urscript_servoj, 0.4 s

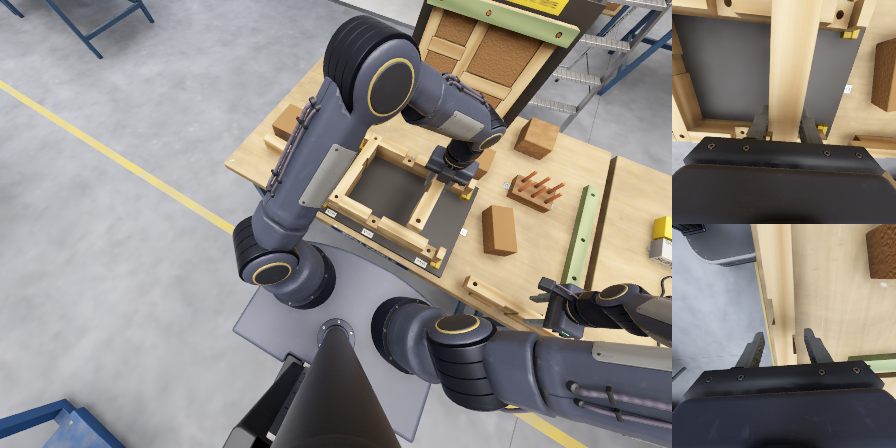R joints 43 18 -4 122 -27 28 -110, 271 -441 95, 0 0 -100, 100 -6 0, 57. L joints -37 54 -4 82 -16 57 41, 464 -73 168, -1 0 -100, -7 -100 0, 38. Torso joints 587. Base. Head 28 69. Camera 22 24 754, 32 17 -93, 46 -89 0
servoj([0.7557, 0.3160, -0.0680, 2.1258, -0.4796, 0.4871, -1.9213]) # right
rq_move(123) # right
servoj([-0.6509, 0.9421, -0.0649, 1.4227, -0.2753, 1.0027, 0.7163]) # left
rq_move(167) # left
set_torso([0.587])
set_base([0.000, 0.000, 0.0000])
set_head([0.4805, 1.2002])

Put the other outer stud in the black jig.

servoj([0.7537, 0.3151, -0.0684, 2.1275, -0.4806, 0.4870, -1.9188]) # right
servoj([-0.7493, 1.1283, -0.0443, 1.1871, -0.2461, 1.0734, 0.8031]) # left
rq_move(191) # left
